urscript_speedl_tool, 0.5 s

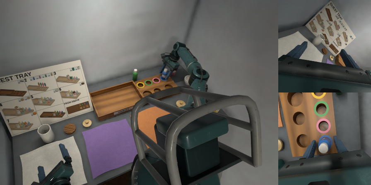R 238 841 926, -31 93 -18, -52 0 86, 57. L -284 743 294, -52 23 82, 64 -53 55, 110. Base. Camera 903, 6 74 67, 100 -8 0

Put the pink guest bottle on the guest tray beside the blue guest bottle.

speedl(in_tool([0.011, -0.001, -0.036, 0.00, 0.00, 0.00]), a=5) # right
rq_move(115) # right
speedl(in_tool([0.000, 0.000, 0.000, 0.00, 0.00, 0.00]), a=5) # left
rq_move(0) # left
set_base([0.000, 0.000, 0.000])
